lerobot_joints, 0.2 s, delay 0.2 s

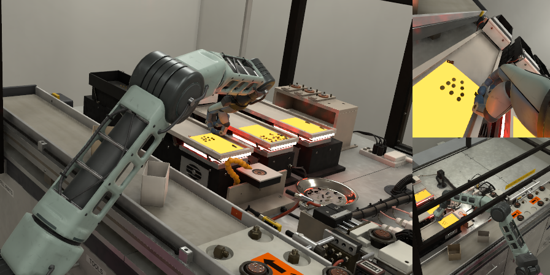R joints 2 37 24 68 23 68 -81, 949 179 134, 0 0 -100, 0 100 0, 0, tips 15 29 90, 16 44 91, 6 37 57, -8 34 51, -18 33 46. Camera -58 -862 644, 64 69 -34, 75 -65 11
{"j1.pos": 1.9, "j2.pos": 36.8, "j3.pos": 23.8, "j4.pos": 68.2, "j5.pos": 23.0, "j6.pos": 67.9, "j7.pos": -80.6, "grip.pos": 0, "thumb_x.pos": 14.7, "thumb_y.pos": 29.4, "thumb_z.pos": 89.9, "index_x.pos": 15.9, "index_y.pos": 43.7, "index_z.pos": 91.4, "middle_x.pos": 5.6, "middle_y.pos": 36.5, "middle_z.pos": 57.4, "ring_x.pos": -8.4, "ring_y.pos": 34.5, "ring_z.pos": 51.1, "little_x.pos": -18.2, "little_y.pos": 33.4, "little_z.pos": 46.1}

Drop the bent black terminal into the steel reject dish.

{"j1.pos": 5.7, "j2.pos": 36.6, "j3.pos": 24.8, "j4.pos": 65.5, "j5.pos": 23.7, "j6.pos": 67.2, "j7.pos": -86.1, "grip.pos": 0, "thumb_x.pos": 14.8, "thumb_y.pos": 31.1, "thumb_z.pos": 89.2, "index_x.pos": 15.9, "index_y.pos": 43.0, "index_z.pos": 89.9, "middle_x.pos": 5.5, "middle_y.pos": 36.5, "middle_z.pos": 58.2, "ring_x.pos": -8.4, "ring_y.pos": 34.1, "ring_z.pos": 51.4, "little_x.pos": -18.0, "little_y.pos": 33.4, "little_z.pos": 45.9}
